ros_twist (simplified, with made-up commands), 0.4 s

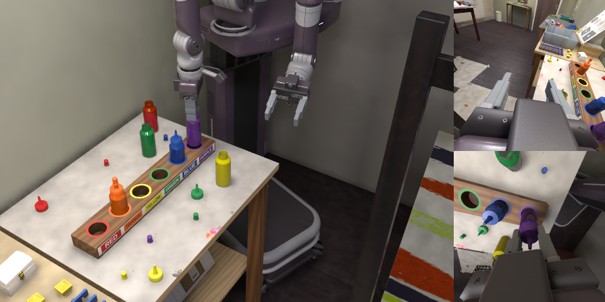R 116 -379 153, 0 1 -100, -71 70 1, 33. L 347 -249 211, 51 -82 -27, -85 -53 0, 68. Base. Camera 1171 -1065 997, -62 48 -62, 61 79 0

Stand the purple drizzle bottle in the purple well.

right_twist: {linear: {x: 0.002, y: -0.002, z: -0.027}, angular: {x: 0.00, y: 0.00, z: 0.00}}
right_gripper: {position: 0.000}
left_twist: {linear: {x: 0.000, y: 0.000, z: 0.000}, angular: {x: 0.00, y: 0.00, z: 0.00}}
left_gripper: {position: 0.068}
cmd_vel: {linear: {x: 0.000, y: 0.000}, angular: {z: 0.000}}
